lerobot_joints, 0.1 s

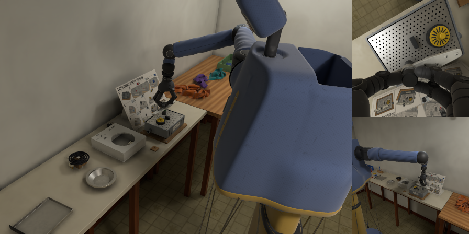R joints 86 96 -106 102 -68 -4 59, 467 -787 151, 4 1 -100, 81 59 3, 18, tips 0 -24 158, 15 17 160, -15 17 159. Torso joints 922. Base. Camera 266 954 1108, 6 -86 -51, -99 -11 8
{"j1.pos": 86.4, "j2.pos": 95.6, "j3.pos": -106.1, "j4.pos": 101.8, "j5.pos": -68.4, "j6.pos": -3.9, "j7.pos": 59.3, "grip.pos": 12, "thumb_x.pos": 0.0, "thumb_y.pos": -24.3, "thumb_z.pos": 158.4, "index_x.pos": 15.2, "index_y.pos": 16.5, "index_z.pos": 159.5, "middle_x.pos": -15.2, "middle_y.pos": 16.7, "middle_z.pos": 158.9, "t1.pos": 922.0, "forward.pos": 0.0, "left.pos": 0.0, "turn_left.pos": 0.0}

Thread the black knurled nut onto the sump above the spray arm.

{"j1.pos": 85.4, "j2.pos": 95.4, "j3.pos": -105.4, "j4.pos": 102.4, "j5.pos": -68.4, "j6.pos": -4.9, "j7.pos": 83.2, "grip.pos": 2, "thumb_x.pos": 0.0, "thumb_y.pos": -17.0, "thumb_z.pos": 156.0, "index_x.pos": 15.2, "index_y.pos": 10.9, "index_z.pos": 156.9, "middle_x.pos": -15.2, "middle_y.pos": 10.9, "middle_z.pos": 156.2, "t1.pos": 921.9, "forward.pos": 0.0, "left.pos": 0.0, "turn_left.pos": 0.0}
